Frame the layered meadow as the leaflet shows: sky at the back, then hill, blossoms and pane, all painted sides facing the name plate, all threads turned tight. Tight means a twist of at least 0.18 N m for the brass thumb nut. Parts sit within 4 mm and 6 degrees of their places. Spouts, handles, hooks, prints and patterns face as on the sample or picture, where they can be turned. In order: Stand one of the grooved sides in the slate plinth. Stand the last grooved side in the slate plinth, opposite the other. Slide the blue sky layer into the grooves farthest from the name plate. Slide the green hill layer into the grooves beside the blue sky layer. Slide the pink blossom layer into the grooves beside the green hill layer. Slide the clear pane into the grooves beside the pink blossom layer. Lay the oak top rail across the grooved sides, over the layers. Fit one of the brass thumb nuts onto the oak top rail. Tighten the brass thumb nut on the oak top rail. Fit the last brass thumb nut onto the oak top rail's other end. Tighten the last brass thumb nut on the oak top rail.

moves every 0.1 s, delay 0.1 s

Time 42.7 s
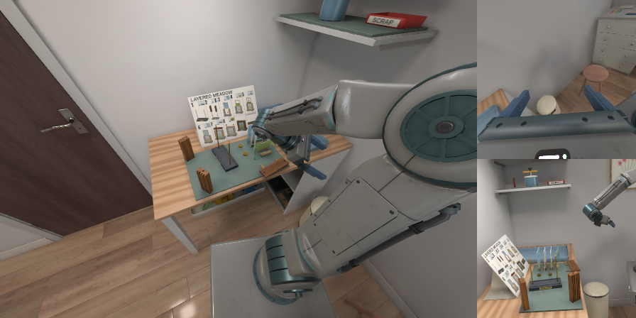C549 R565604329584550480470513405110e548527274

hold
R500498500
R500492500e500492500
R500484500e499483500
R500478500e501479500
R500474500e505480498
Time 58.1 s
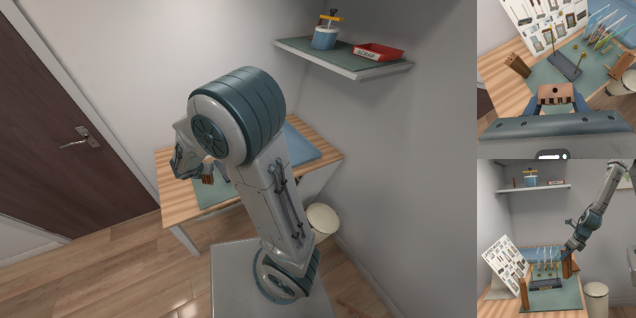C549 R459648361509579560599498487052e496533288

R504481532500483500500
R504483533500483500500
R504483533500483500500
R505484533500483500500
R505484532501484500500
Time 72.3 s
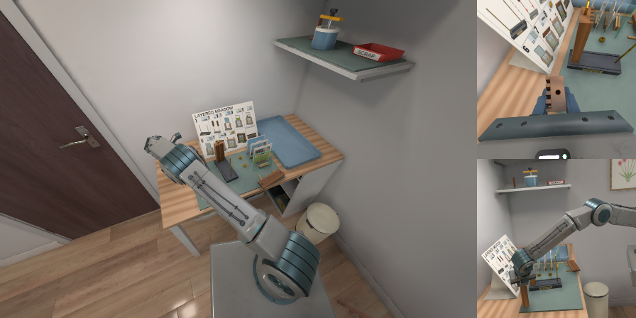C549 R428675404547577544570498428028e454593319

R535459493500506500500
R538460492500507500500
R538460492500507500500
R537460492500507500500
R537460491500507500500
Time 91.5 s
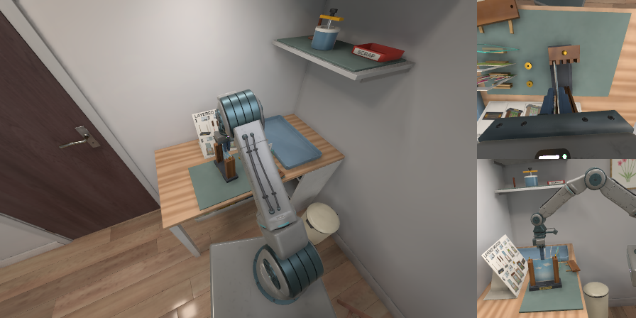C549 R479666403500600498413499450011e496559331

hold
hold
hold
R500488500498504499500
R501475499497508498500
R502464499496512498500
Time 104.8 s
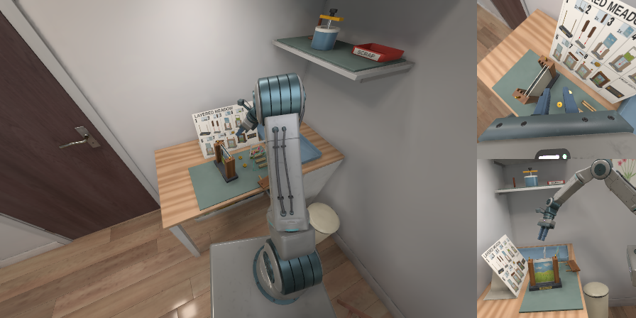C549 R497643414451585517535502594025e516548326

R533501516499483496500
R532502517500482496500
R531503517500482497500
R530506515500483497500
R526512513500483496500
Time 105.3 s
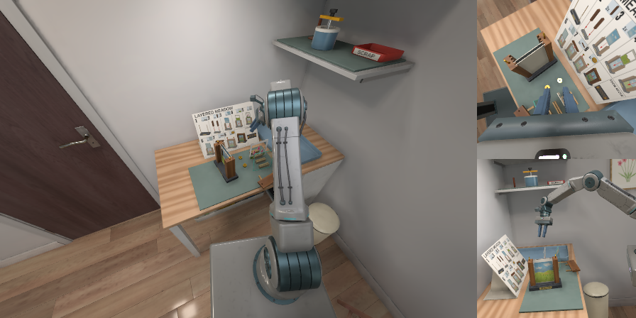C549 R515644423453588499502502600025e524561339

R521519510500482496500
R517526508501482497500
R513533506501483497500
R509534504501485497500
R505530502501489497500
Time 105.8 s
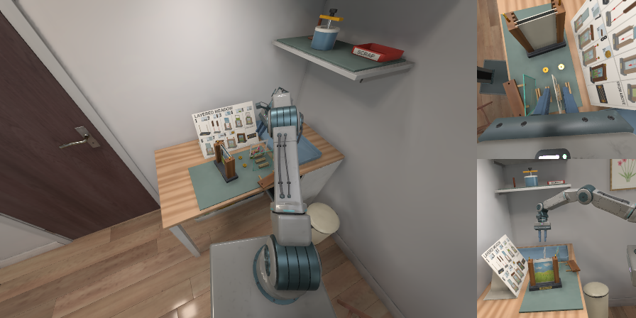C549 R525657427461591486470502595025e530580351

R502521500501492498500
R500510499
hold
R500500500
hold
hold
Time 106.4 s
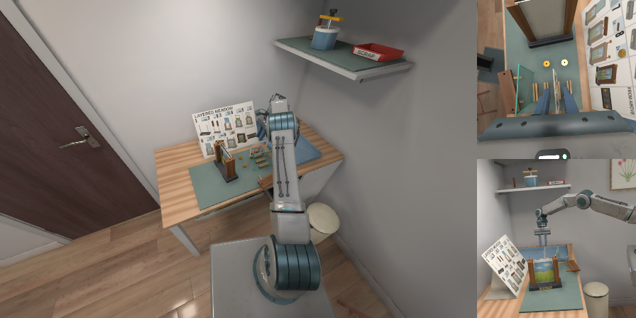C549 R526665427464592483461501592025e531586354

R501506498
R502512497
R501514497
R501512498
R500507499
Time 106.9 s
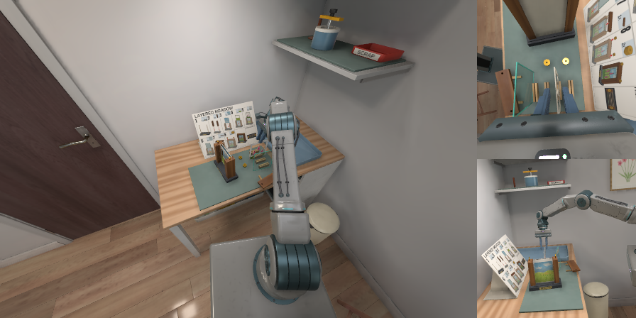C549 R526669426464592483461501592025e531587354

hold
hold
R500499500500500500476
hold
hold
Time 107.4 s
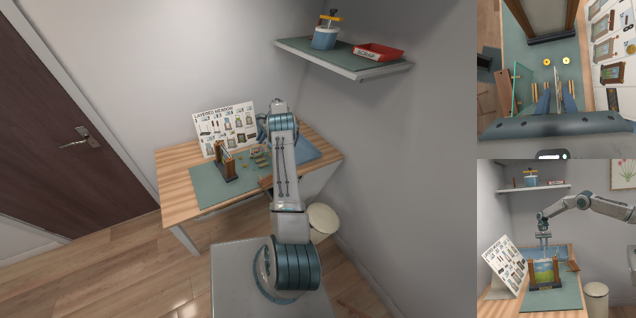C549 R526671426464592483461501592023e531587354

hold
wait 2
R500490501
R499478502500501500500
R499466502500505500500
R498459502500510500500
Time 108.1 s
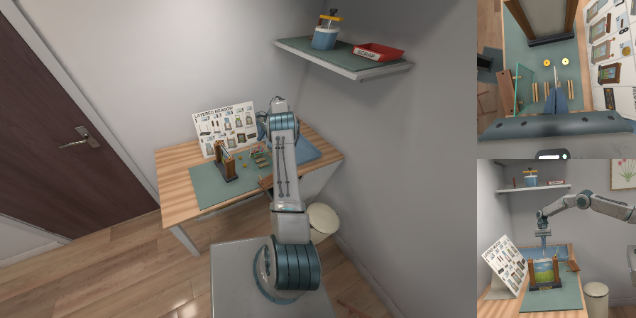C549 R526666427464592483461501592001e531586353

R497455501500514500500
R495456499500517499500
R492460497500518499500
R489463496500517500500
R486468495500517500500
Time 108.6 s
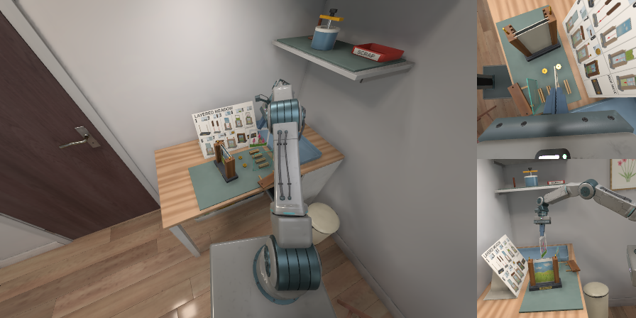C549 R524643427462592493487502599001e528570346

R484472494500517499500e482473480
R481476492500517499500e480475479
R478480490500517499500
R476484488500517500500
R473487488500517500500
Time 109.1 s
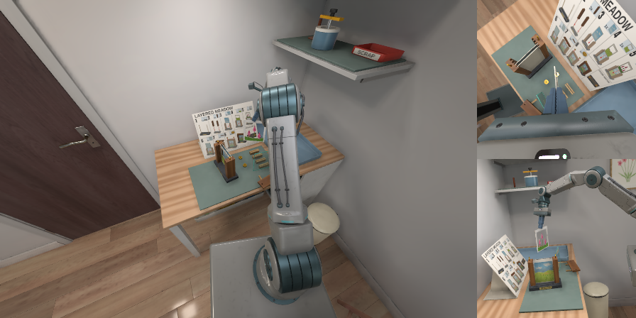C549 R516630424463593504516502599001e520556335

R470491487499518499500
R469493486499518499500
R469493485500517499500
R470492485500517499500
R469493485500517500500
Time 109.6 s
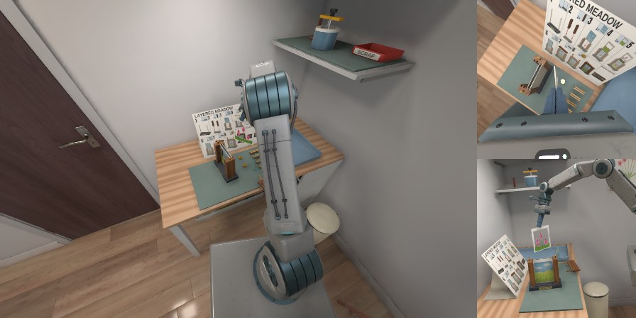C549 R498624416469594516550501586001e509545321

R469493485500517500500
R469493484499517499500
R470493485499517499500
R471494486500517500500
R473495487500516500500
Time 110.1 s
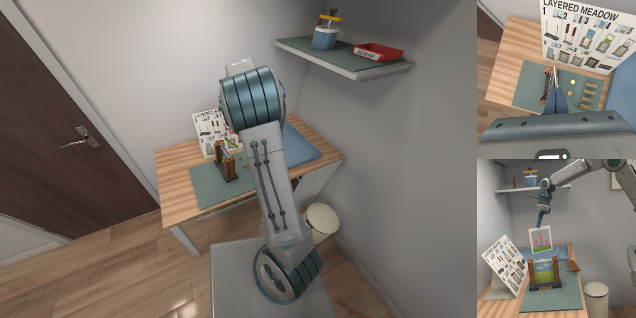C549 R483620409477594524573500568001e499540308

R481499490499512500500
R489503494499508500500
R496505498500504500500
R499505500
hold
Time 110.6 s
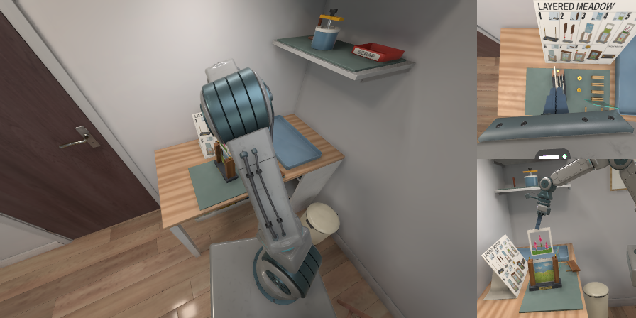C549 R472620403484595528587500549001e494539302

hold
hold
hold
hold
R501509499
R501516498
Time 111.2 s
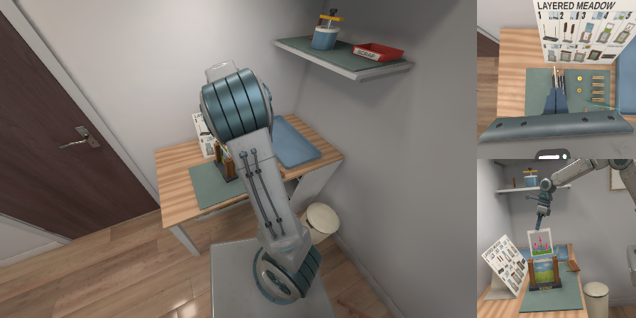C549 R472621404484594528587500550001e494539303

R500516499
R500511500
R499507502
R498504503
R498504503
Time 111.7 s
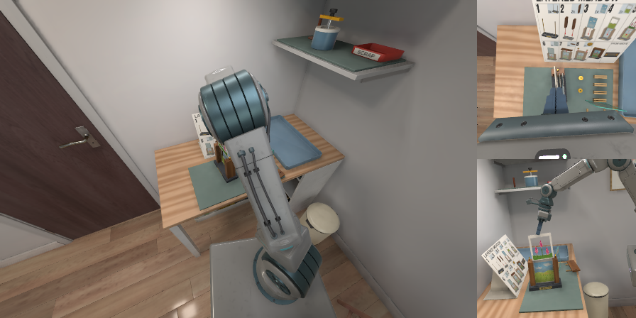C549 R472627403484595528587500550001e493540304

R500505502
R501504501
hold
hold
hold
